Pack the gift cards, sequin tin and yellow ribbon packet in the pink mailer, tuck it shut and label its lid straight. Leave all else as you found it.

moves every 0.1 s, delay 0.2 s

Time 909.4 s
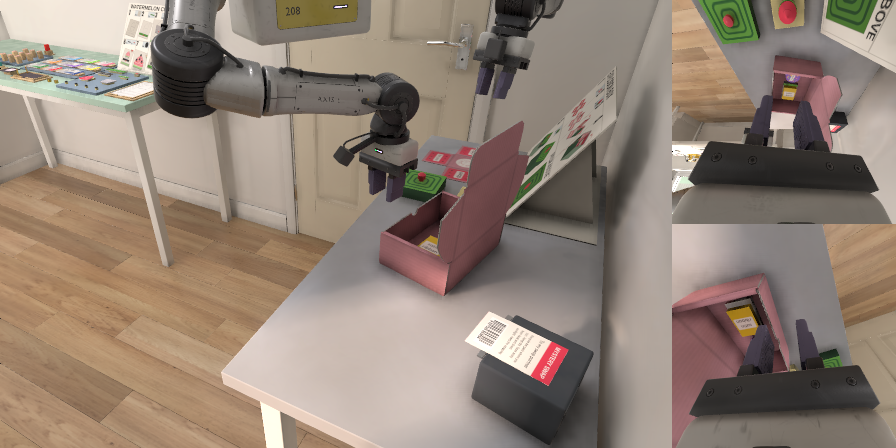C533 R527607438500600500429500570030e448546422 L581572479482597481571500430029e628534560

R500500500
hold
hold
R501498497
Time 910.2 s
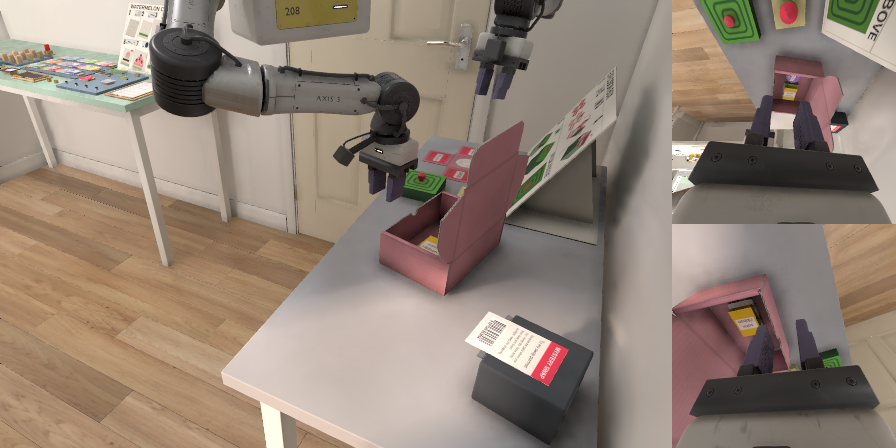C533 R527606437500600500429500570030e448545421 L581572479482597482571500430029e628534560

R513469464504499495500 L510506483500499500500
R512471465504499495500 L518511466
R512474462504499496500 L522513458500499500500
R513477459505499495500 L523514458500498500500
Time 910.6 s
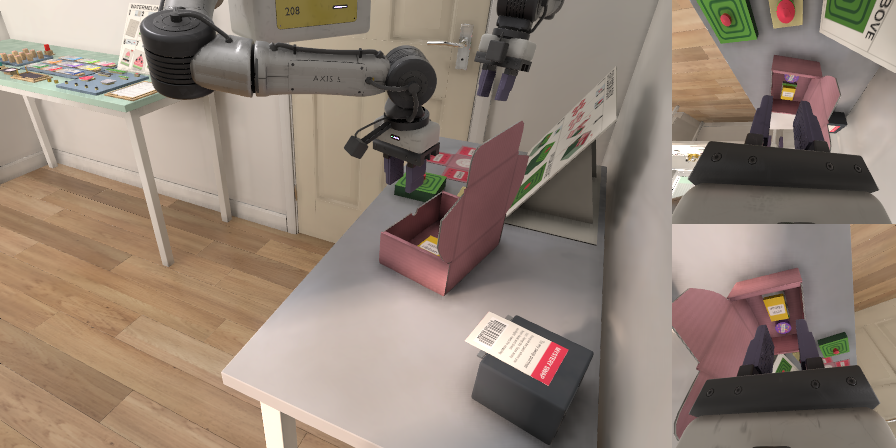C533 R533590419508599508427500569030e448538419 L583573476482597481572500430029e628535558

R515489457505499495500 L521515460
R515501457504499496500e528496505 L517517464500498499500
R513513470503500497500 L510520474
R509519487501500498500 L504521485
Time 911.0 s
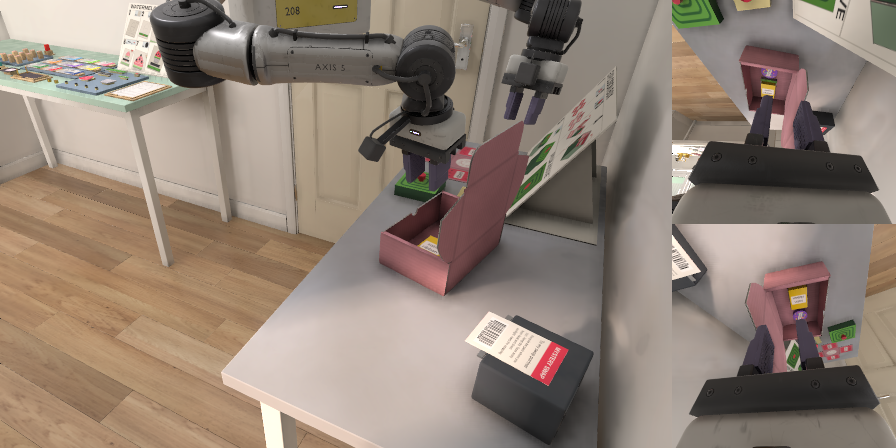C533 R539581402514598516426500568030e455534420 L592580459482597482573501432029e624538546

R504517498 L501514494
L500505499
hold
L500500500
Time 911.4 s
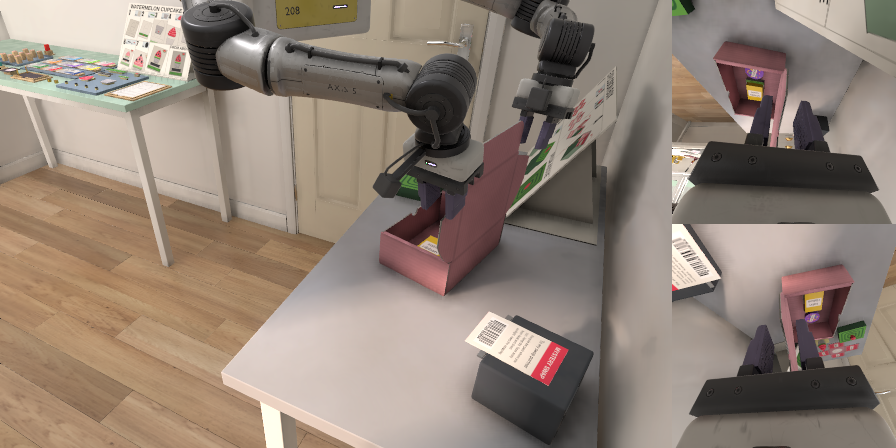C533 R543587394517597519426500567030e463536422 L595587451483597482574501433029e621541539

R500503501 L499502500
R503513502 L498512497
R505524504500500500470 L497523494500500500471
R504526506 L496526495e495509494
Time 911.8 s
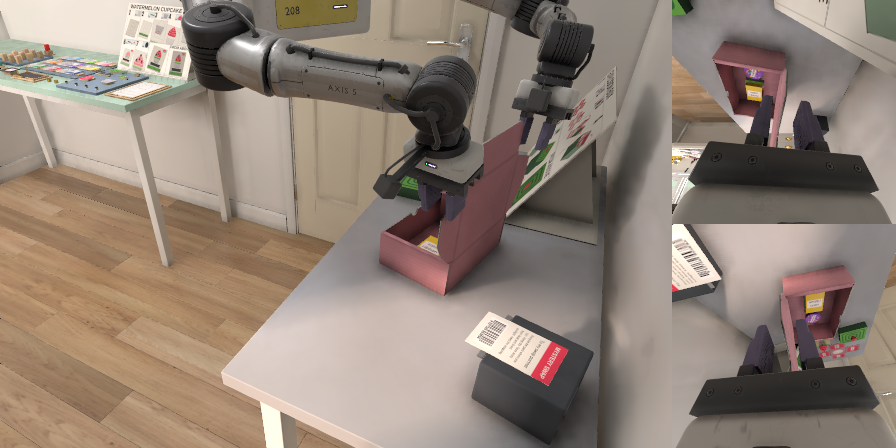C533 R543588394517597519426500567030e463536422 L595588451483597481574500433029e621542539

R503521505 L496521496
R503511502 L498511497
R501503500
hold
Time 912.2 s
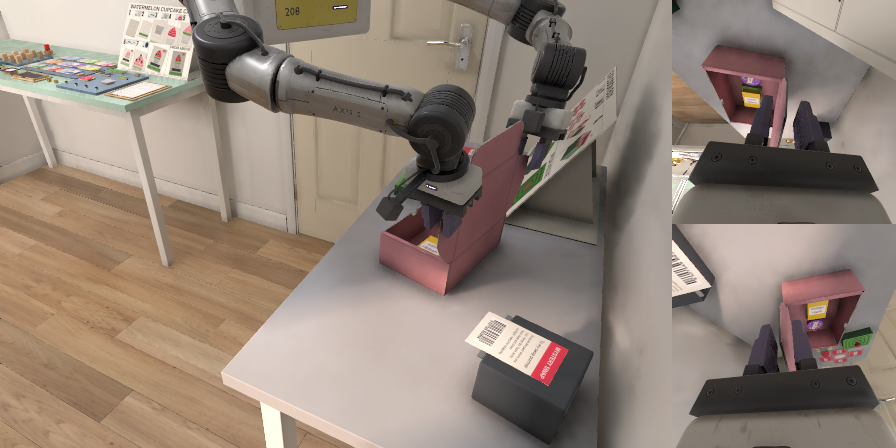C533 R545596395517597519426500567022e465542424 L594596449483597481574500433029e619545537

hold
R500500500
hold
hold
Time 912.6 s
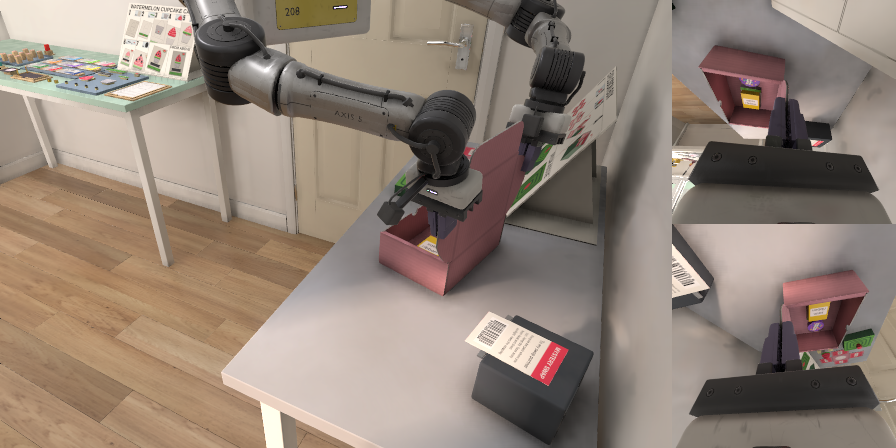C533 R545598396517597519426500567002e465542424 L593598448483597481574500433003e619546537

R498500503500508500500 L497500502500492500500
R496500505500517500500 L495500504500484500500
R495500507500520500500e482500495 L493500505500481500500
R495500507500519500500e482499496 L493500504500481500500
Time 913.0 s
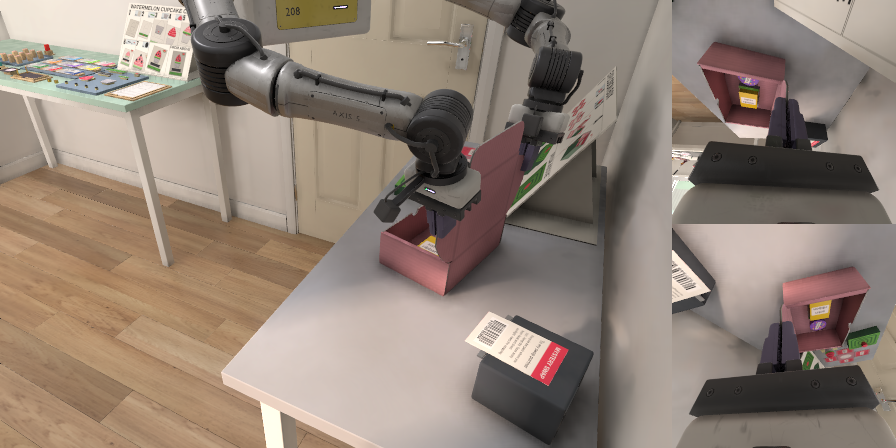C533 R545598396519597517432500573002e464542424 L593598449485597480579500439002e619546537

R496500506500519500500e485500497 L493500503500480500500
R497500507501519500500 L492500503500480501500
R497500507501519500500 L493500502500481501500
R498500507500520500500 L493500501500481500500
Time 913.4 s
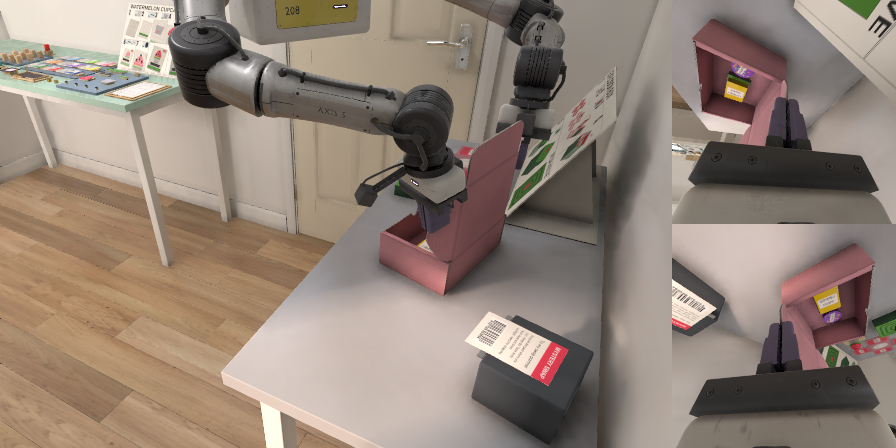C533 R543598399523597511456500590002e456543422 L590598451491597476593500464002e619547539

R498500507500520500500 L492500501500480500500
R499500508500519500500 L492500501500480500500
R499500508500519500500 L492500500500481500500
R500500508500520500500 L492500499500481500500
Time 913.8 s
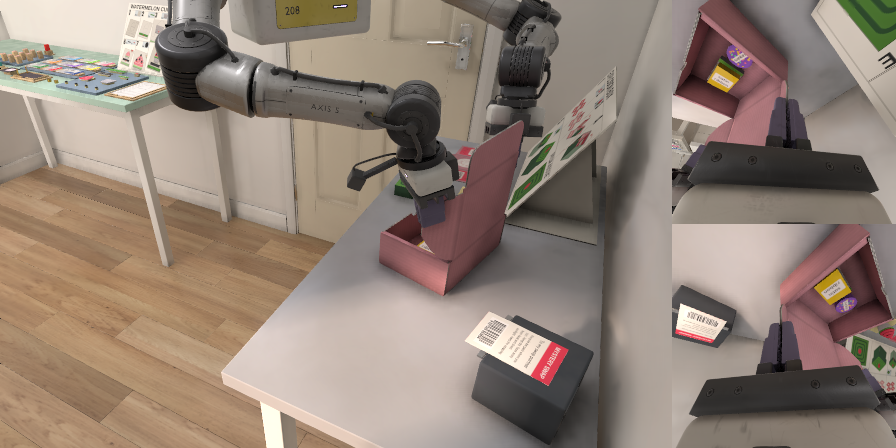C533 R541598402525597504483500599002e452543421 L586598451498597474600500493002e618549539

R501500507500519500500 L492500498500481500500
R501500507500519500500e499499499 L492500498500481500500
R502500508500519500500e501499499 L492500498500481500500e495503491
R502500508501519500500e503500500 L493500498500481500500
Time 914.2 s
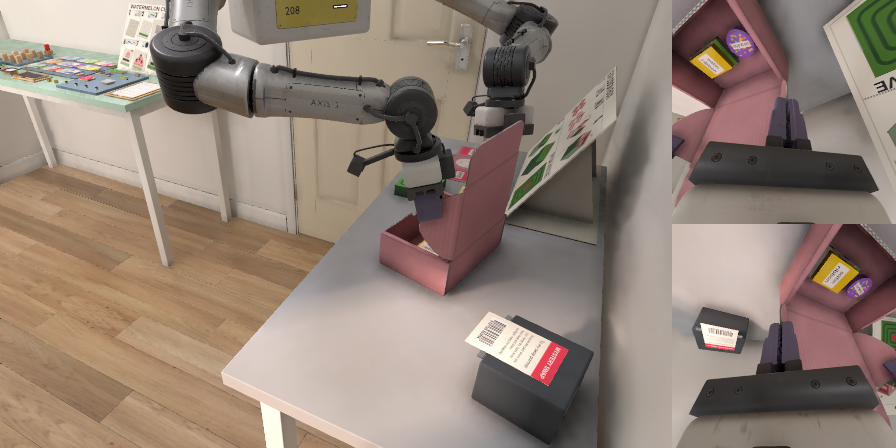C533 R541598405526597496512500599002e450544421 L583598451506597475598500522002e616552537

R503500508500519500500 L493500497500482500500
R502501508499519499500 L493501497499481500500
R501502508498518497500 L491502498497482498500
R500503509496517494500 L490503499495483496500
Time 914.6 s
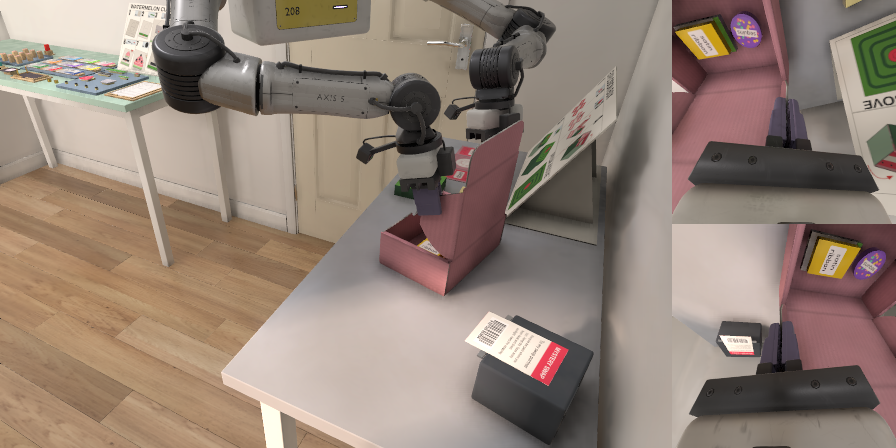C533 R542598409524596489541501591002e450544421 L580598450513596477587500549002e614553533

R499504510496517493500 L490504500494483495500
R499505510496516492500 L490505500493484495500
R498506509494513491500 L491506502491487493500
R496508509492509489500 L491507504490491491500
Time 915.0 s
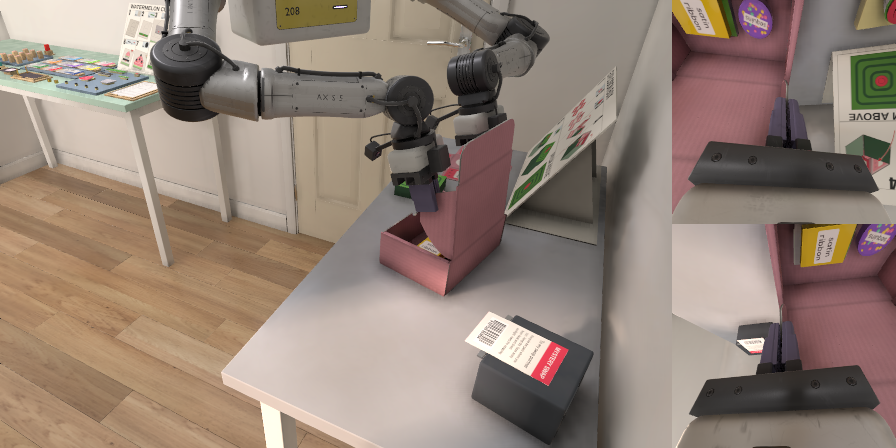C533 R542599413527593477563501578002e449548422 L576600450525593475572500570002e610557530

R493510508490504487500 L490510506488496489500
R491512508488501486500 L491512507487499487500e495510503
R491513508487500486500 L491513508487500486500e495510503
R493514507487500486500 L493514507487500486500e493512503
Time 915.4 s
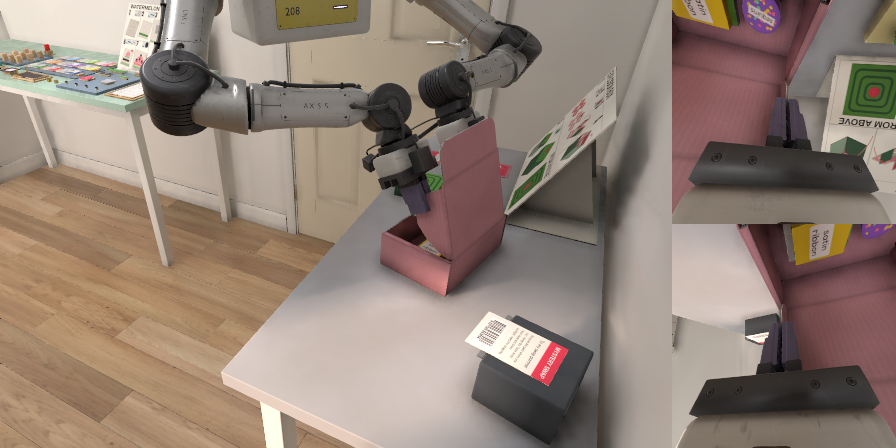C533 R540603416540583462571498571002e442554424 L572603451542583463564502577002e607563530

R494514506487500486500 L494514506487500486500
R494514506488500487500 L494513506488500487500
R496509504492500492500e490513509 L496509504492500492500
hold
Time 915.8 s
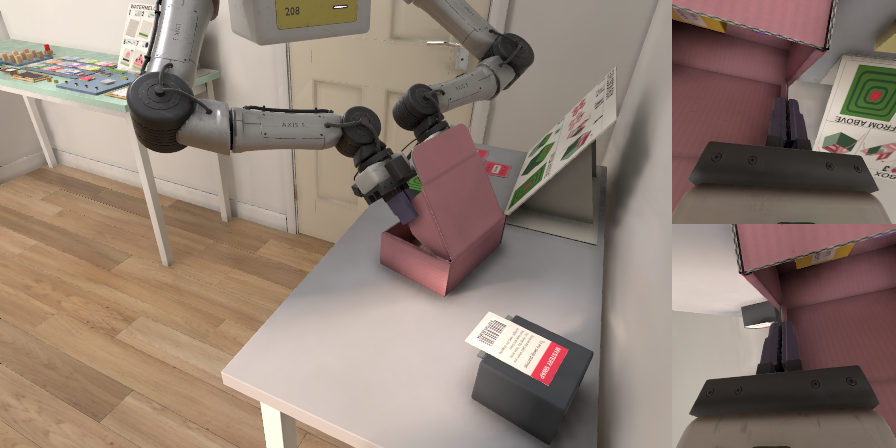C533 R537609419556564447570497571002e433564429 L569609454557564449564503577002e604568531

L501500498500500500500
hold
L500500500
hold
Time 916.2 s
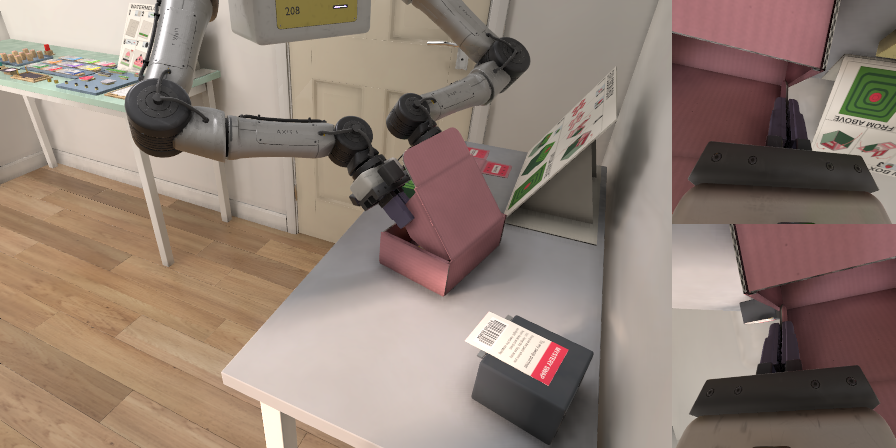C533 R536610420559559444570497571002e430567431 L568610455560559446565503576002e602570531

R500500500500500500528
hold
hold
hold
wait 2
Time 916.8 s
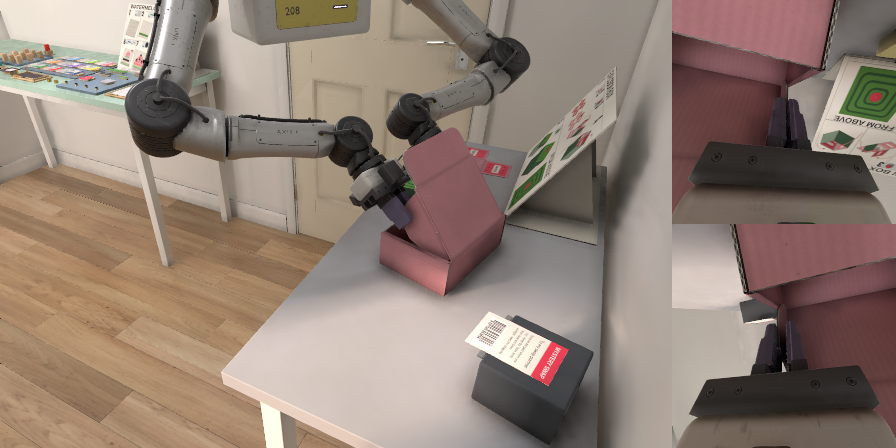C533 R536610420559559444570497571014e430567431 L568610455560559446565503576002e602570531

hold
hold
R493493506
R480480518
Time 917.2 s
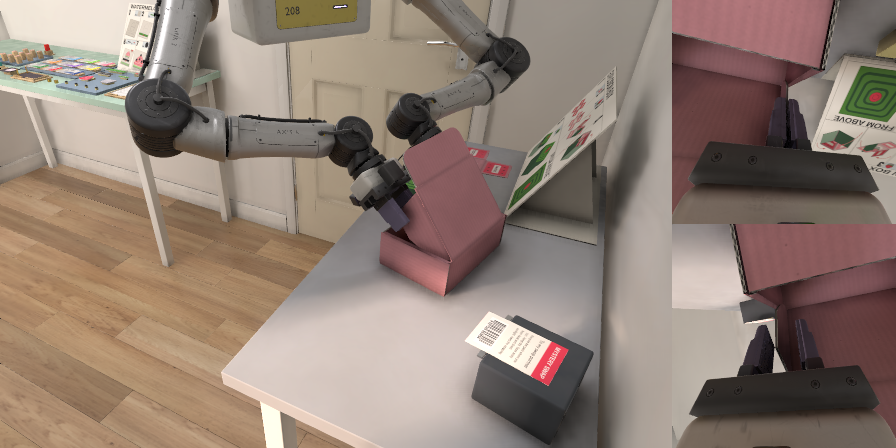C533 R536610420559559444570497571030e430567431 L568610455560559446565503576002e602570531

R475475522499498502500
R482479517495493507500
R490483512492488510500e495480489
R493483510492487511500
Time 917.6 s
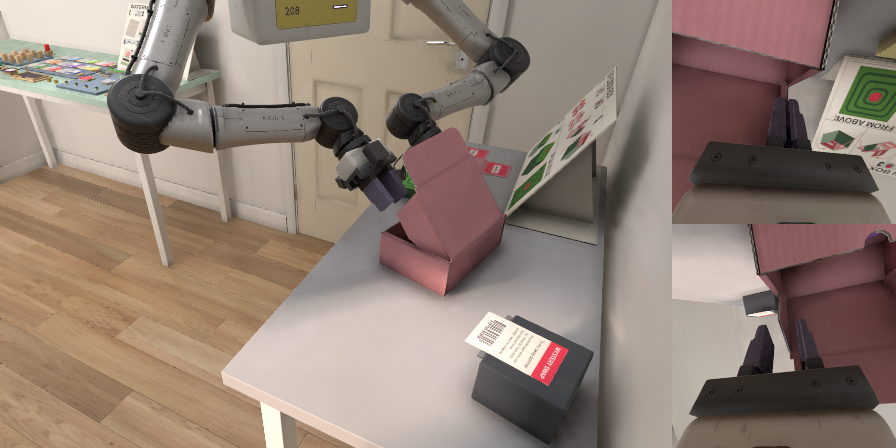C533 R529602427559559445568500573030e424565431 L568610455560559446564503576002e602570531

R493484510492487511500
R494484510492487511500
R496484510492487511500
R499484510492487511500
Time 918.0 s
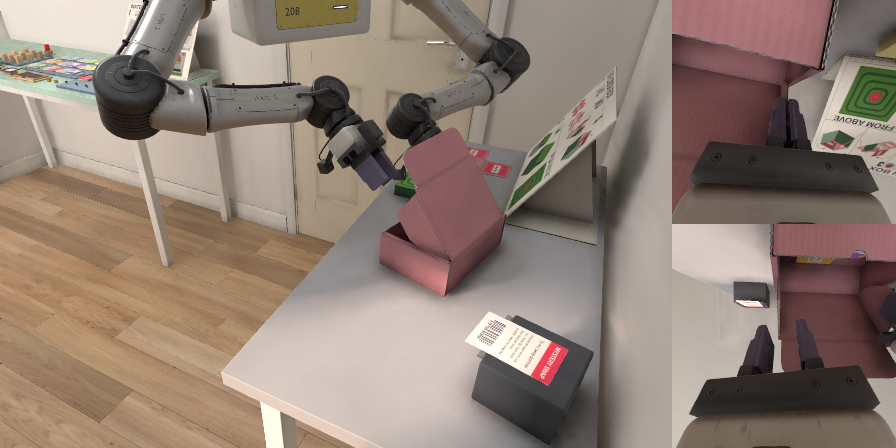C533 R525595431559562449551520583030e422557426 L568610455560559447565503576002e602570531

R501486509492487511500
R504488507492487511500
R506489506492487511500e514479491
R508489506492487511500
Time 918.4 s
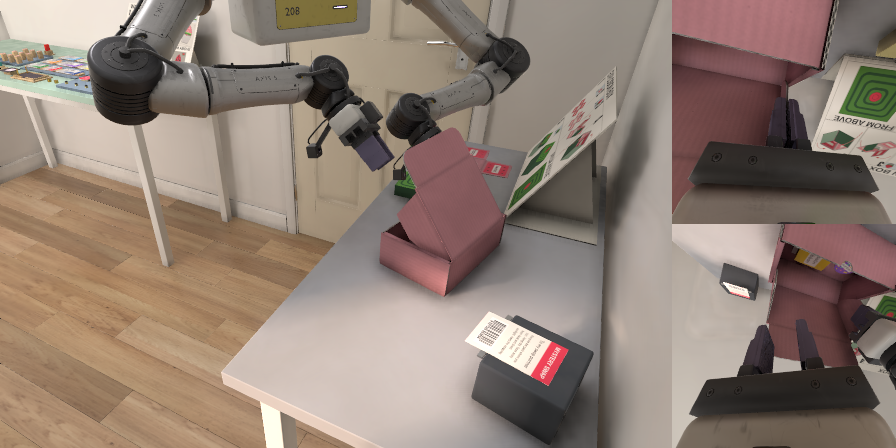C533 R525589435559566452530537588030e424549423 L568610455560559447565503576002e602570531

R509490505492488511500
R511491506492488511500
R511490505492487511500
R511490505492487511500
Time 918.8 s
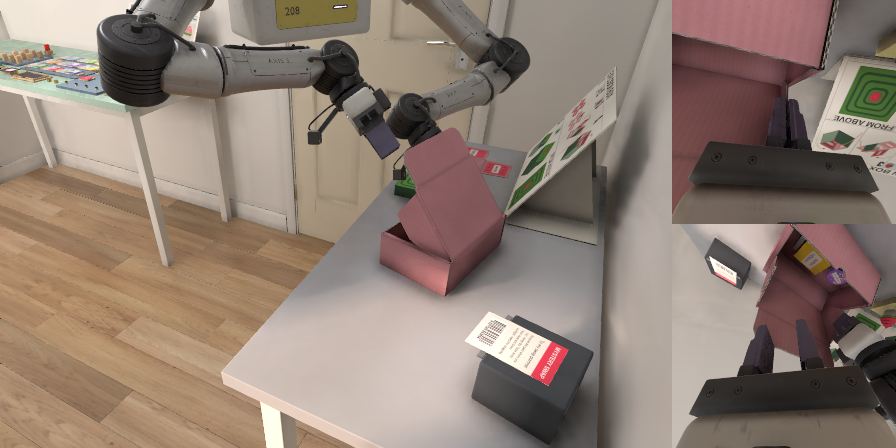C533 R528584438556569455506551586030e431541420 L568610455560559447564503576002e602570531

R512490505492487511500
R512490505492487511500
R512492503492487511500
R512495502492488511500
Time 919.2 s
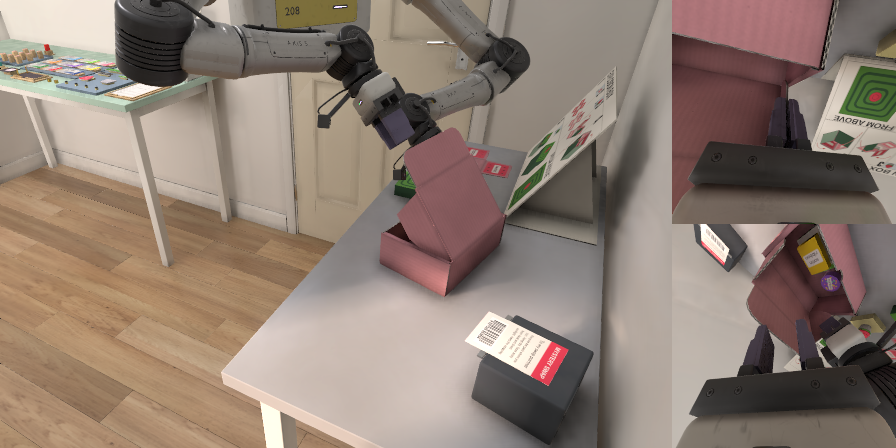C533 R534580440553573457480560577030e440533418 L568610455560559447564503576002e602570531

R512499502492488511500
R512502500492487511500e521482501
R512506497493488510500e517487501
R512511494495491507500e514495502
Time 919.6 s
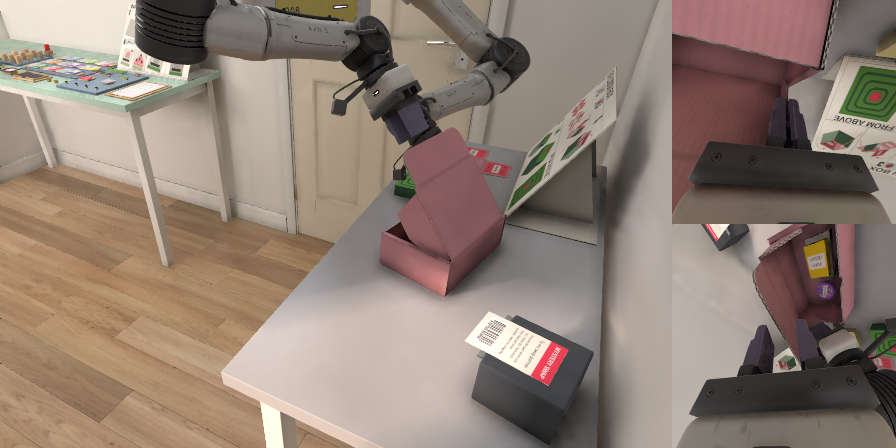C533 R539579441549576457456564563030e448526417 L568610455560559447565503576002e602570531

R512515493497494505470
R510514493
R506511495
R502505497
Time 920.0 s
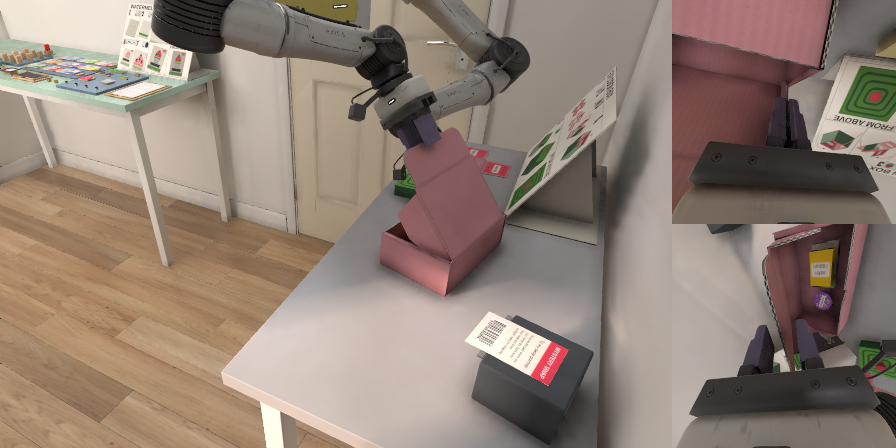C533 R544583439546578458442563553030e455523418 L568610455560559447564503576002e602570531

hold
hold
hold
hold
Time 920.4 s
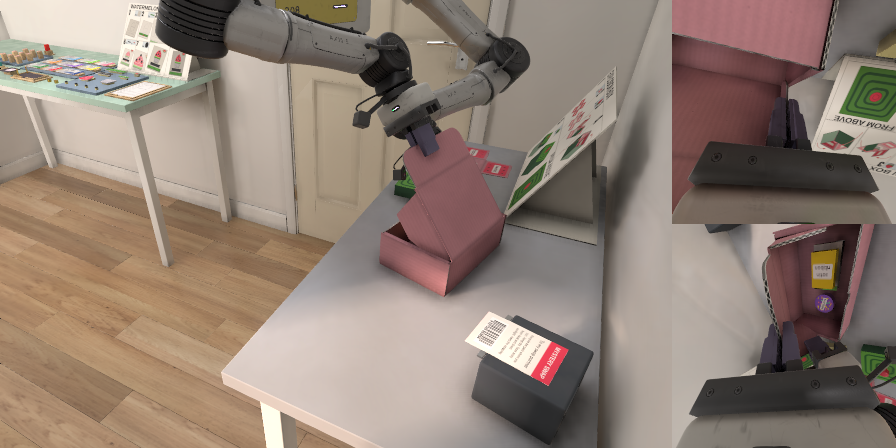C533 R545585437546578458442563553003e456524418 L568610455560559446565503576002e602570531

L500500500500500500528
hold
R500500501500500500500
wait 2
R500500500500500500500
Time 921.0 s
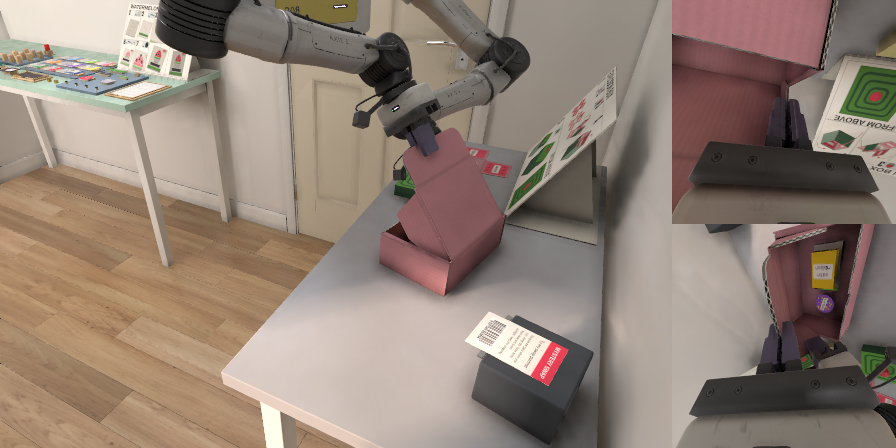C533 R545585437546578457443563552002e456524418 L568610455560559446565503576008e602570531

hold
hold
L493493507
L480480518
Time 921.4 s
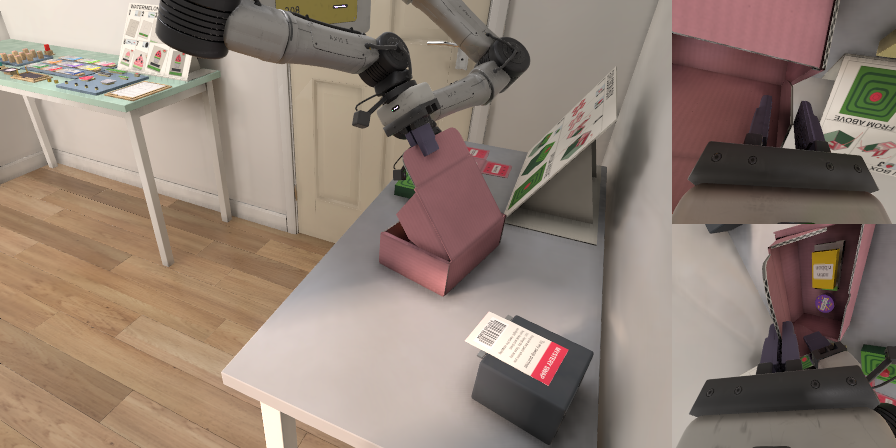C533 R545585438546578457443563552002e456524418 L568610455560559446565503576030e602570531

R500501500 L481476524501503501470e505496502
L499483521504509501500e519486512
L518490517507514501500e529478524
L526494515508516502500e532474532
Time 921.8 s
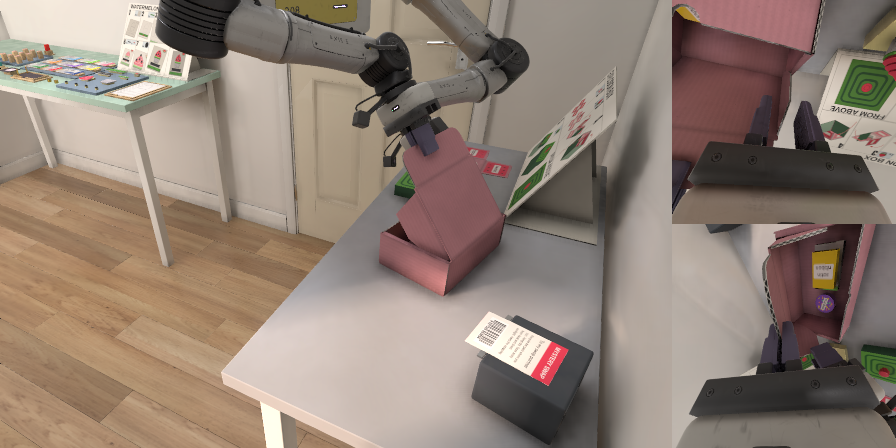C533 R545585437547577457443563552002e456524418 L562604461559560445566503575030e603570532

L527496511508516503500e531472533
L526498506508517503500e527471531
L525499499508517503500e521472525
L524500491508517503500e516473517
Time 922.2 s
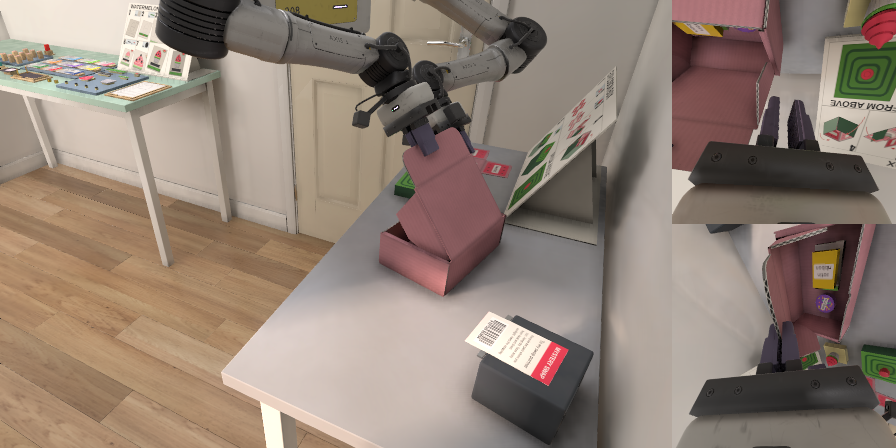C533 R545585437547577457443563552002e456524418 L571601467544567441581498558010e616559544

L523502484508517502500e512476508
L523503478508517502500e508478500
L522503475508517503500e506479495
L522502475507517503500e503481490
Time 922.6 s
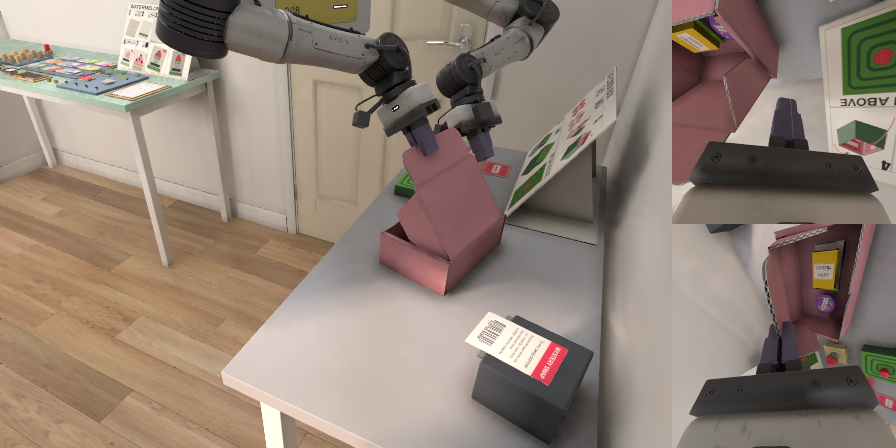C533 R545585437547577457443563552002e456524418 L582601464526576440594496535000e623548551

L520503475507517502500e502482487
L517504475508517502500e499483480
L511505474508517503500e496484475
L506505474508517503500e492490471
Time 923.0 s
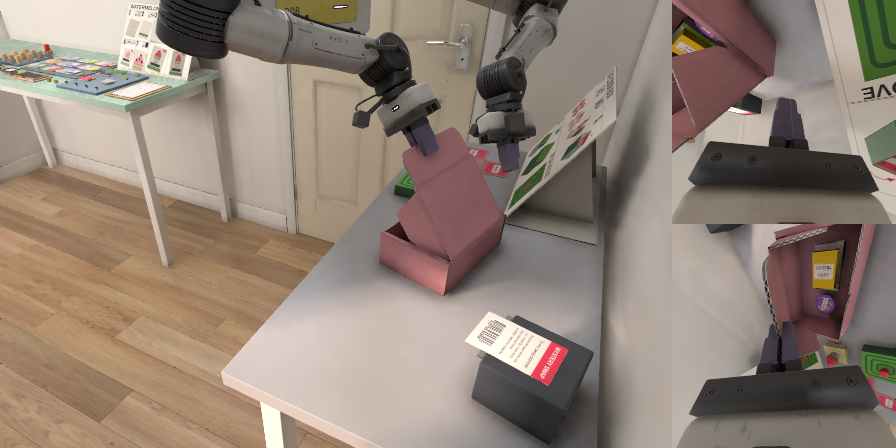C533 R545585438547577457443563552002e456525418 L591602453508583445599497510000e624539548

L499506473508517502500e488495467
L492507472508517502500
L485508471508517502500
L479509471508517502500
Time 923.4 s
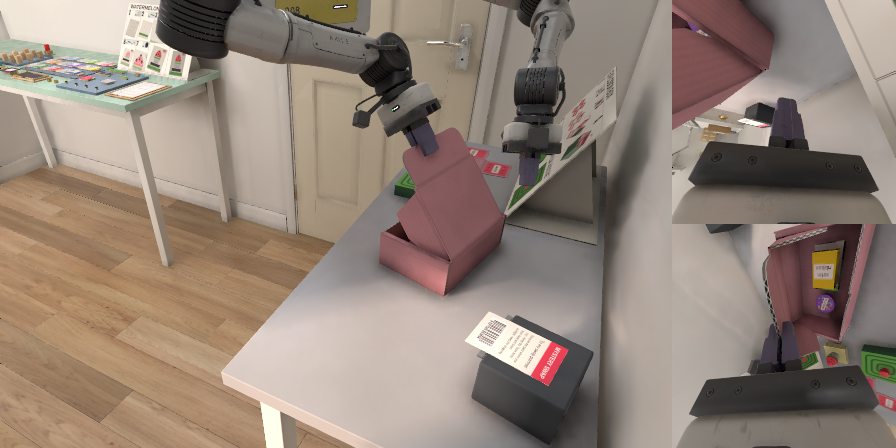C533 R545585437547577457443563552002e456524418 L595605442492589455599501484000e621535535

L475510471508517502500
L474510470508517502500
L474512472507517503500
L474515475507516502500
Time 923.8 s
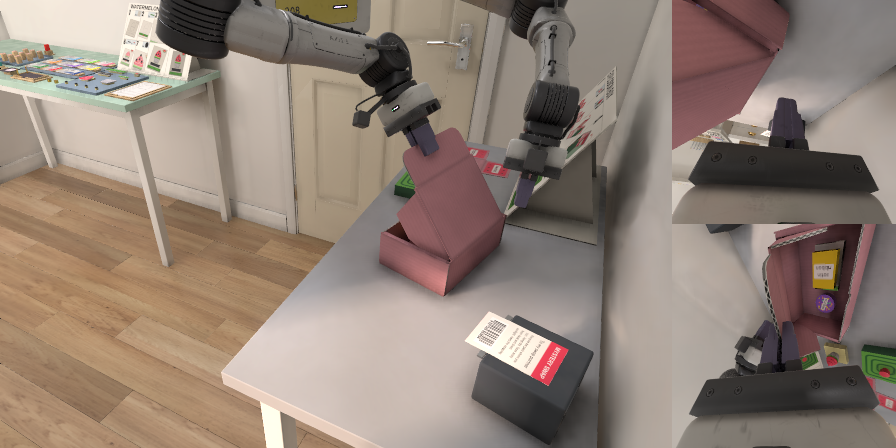C533 R545585438547577457443563552002e456524418 L587608429479593470591508460000e611538518

L475521481507515502500
L475528485506515502500
L480527494505511501500
L486518501
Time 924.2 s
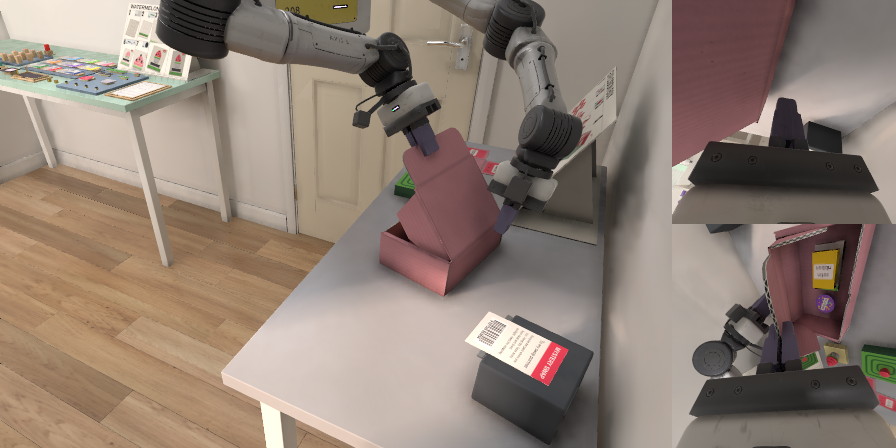C533 R545585437547577457443563552002e456525418 L575615418470594487579517441000e592545501

L495510504
hold
hold
hold
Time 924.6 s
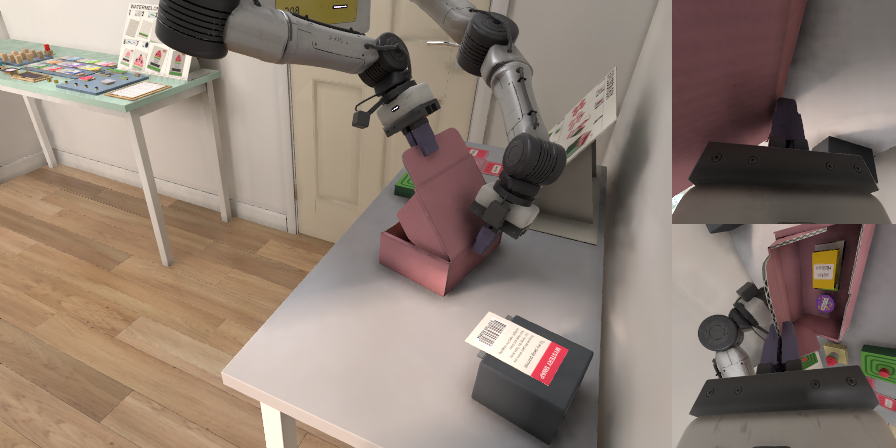C533 R545585437547577457443563552002e456525418 L568624417467594495572521434000e580551496

R499502501495500495500
R498504503490500489500
R497506504488500487500
R498506503487500487500
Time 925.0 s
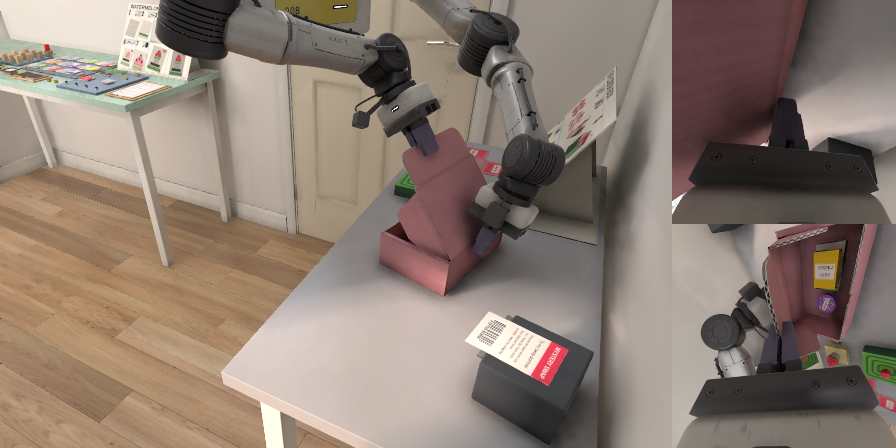C533 R545585438549575455445566551002e456526418 L569624417468594494572521434000e581551496

R498505502487500486500
R498505502487500486500e498520504
R499506501487500486500
R499505501487501486500
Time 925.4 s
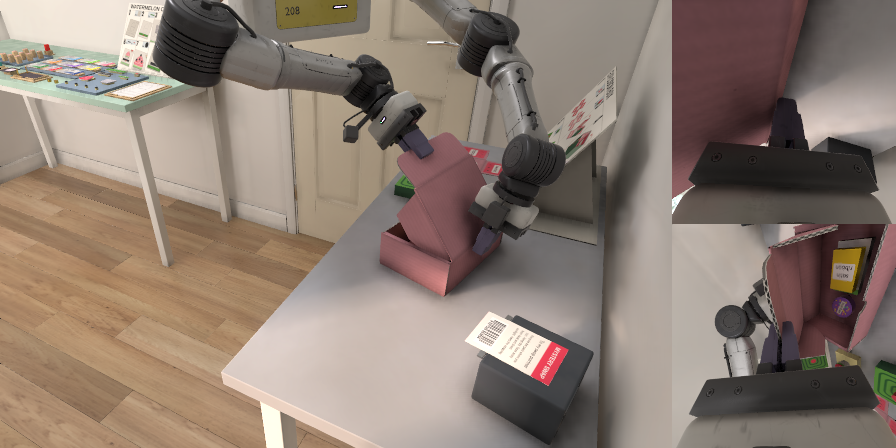C533 R544588439561555444459583537002e453535419 L569624417468595494572521434000e581551496

R499506501487501486500
R500506501487500486500
R500506500487500487500e503519507
R500506500487500487500e505518508
